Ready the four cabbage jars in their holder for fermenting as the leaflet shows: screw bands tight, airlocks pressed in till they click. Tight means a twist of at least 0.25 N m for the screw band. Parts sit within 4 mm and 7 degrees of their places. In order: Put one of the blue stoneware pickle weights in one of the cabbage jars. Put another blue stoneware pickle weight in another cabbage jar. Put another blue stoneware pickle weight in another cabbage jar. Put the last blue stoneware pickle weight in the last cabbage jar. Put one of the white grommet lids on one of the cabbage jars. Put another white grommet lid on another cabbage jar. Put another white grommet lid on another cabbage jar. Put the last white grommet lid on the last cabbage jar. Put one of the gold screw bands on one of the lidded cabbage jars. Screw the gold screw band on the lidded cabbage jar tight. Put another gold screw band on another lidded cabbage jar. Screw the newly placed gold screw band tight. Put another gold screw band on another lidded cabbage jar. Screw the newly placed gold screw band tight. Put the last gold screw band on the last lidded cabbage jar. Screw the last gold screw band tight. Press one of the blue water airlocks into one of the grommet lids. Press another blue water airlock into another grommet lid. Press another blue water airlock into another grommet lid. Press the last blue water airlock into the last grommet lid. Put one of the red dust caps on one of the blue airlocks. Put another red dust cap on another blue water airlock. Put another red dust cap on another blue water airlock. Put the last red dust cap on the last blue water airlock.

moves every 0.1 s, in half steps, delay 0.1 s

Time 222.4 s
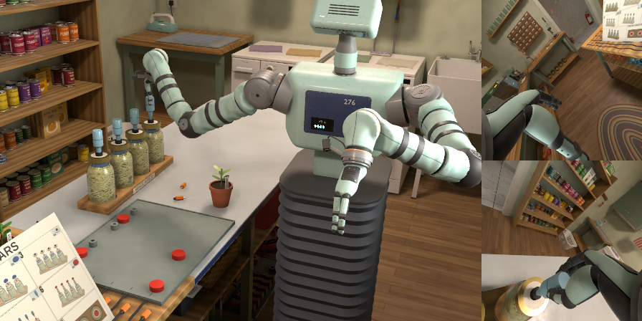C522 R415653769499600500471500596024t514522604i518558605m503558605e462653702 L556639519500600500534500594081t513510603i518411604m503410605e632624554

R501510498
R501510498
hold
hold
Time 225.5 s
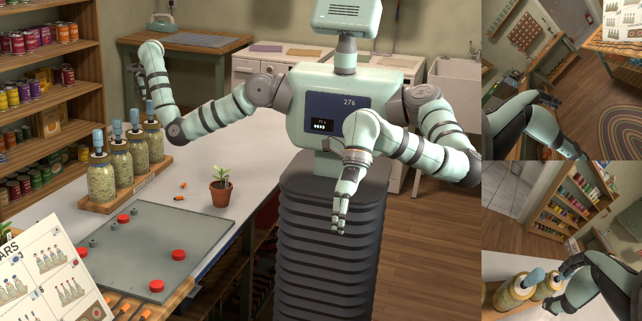C522 R413639730498600501459498591050t513508604i518571605m503571605e454652673 L556639519500600500534500594081t513510603i518411604m503410605e632624554

R493530370497488498500e523530409
R494538373497486498500
R494546373498486499500
R494552375498488499500
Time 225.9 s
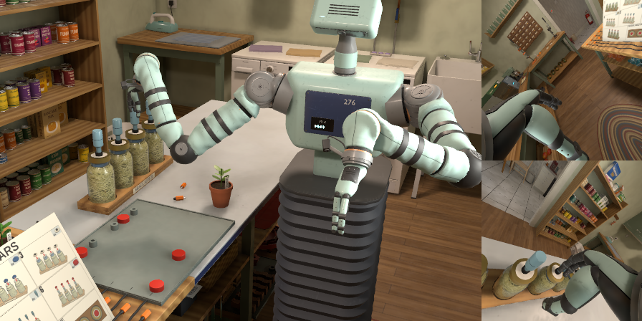C522 R412646703498600501450498587050t513508604i518571605m503570605e462660655 L556639519500600500534500594081t513510603i518411604m503410605e632624554

R494558378498488499500e557538438
R495566384498488499500e563540453
R496574389498488499500e565536460
R495582394498488499500e566534471
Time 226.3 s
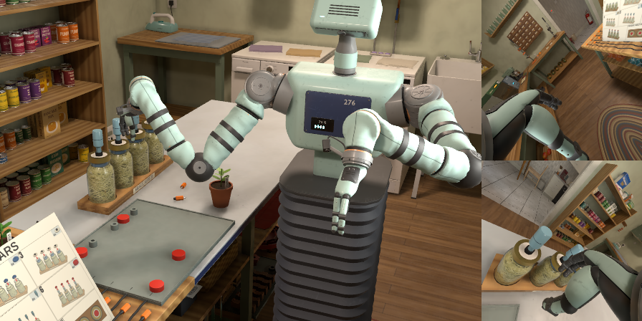C522 R411660677499600501443499582050t513508604i518571605m503570605e475668643 L556639519500600500534500594081t513510603i518411604m503410605e632624554

R496590402498490499500e562534483
R497598413497492500500e559534496
R497606423497492500500e556532506
R498614438498492499500e548528517
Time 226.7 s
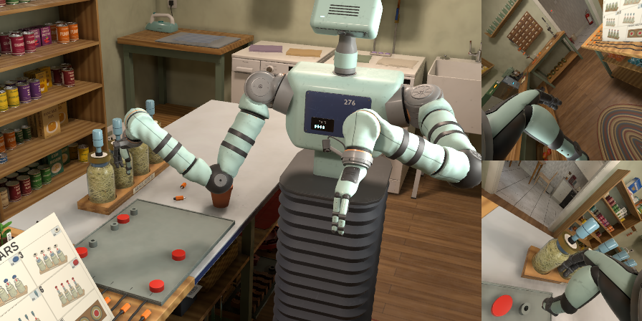C522 R409681658499600501438499578050t513508604i518571605m503570605e488676642 L556639519500600500534500594081t513510603i518411604m503410605e632624554

R500618454e540528527
R501602476
R502578491497498500500
R501544498
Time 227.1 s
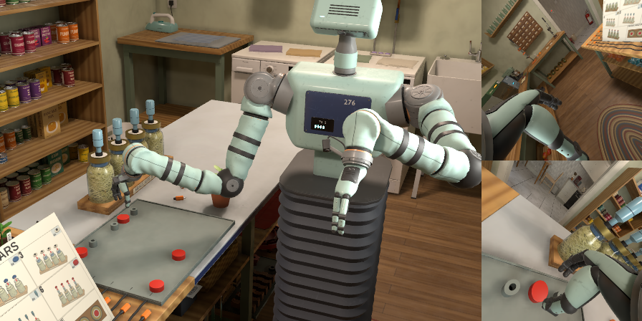C522 R409703651500600500436500577050t513508604i518571605m503570605e495680647 L556639519500600500534500594081t513510603i518411604m503410605e632624554

hold
hold
hold
hold
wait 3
